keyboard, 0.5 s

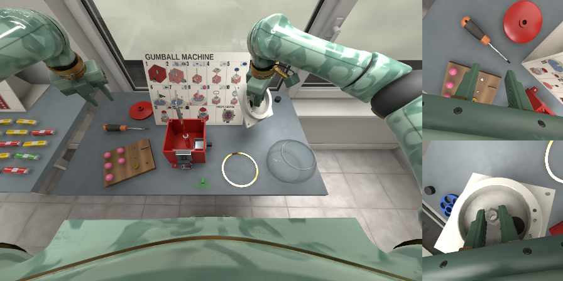R 172 361 377, 21 97 9, -53 19 -83, 20. L -369 341 360, -10 98 17, 87 1 50, 40. Base. Head 0 60. Camera 559, 0 86 50, 100 0 0

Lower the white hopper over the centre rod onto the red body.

R> a78 r64 s33 k9 e37 j18 x20
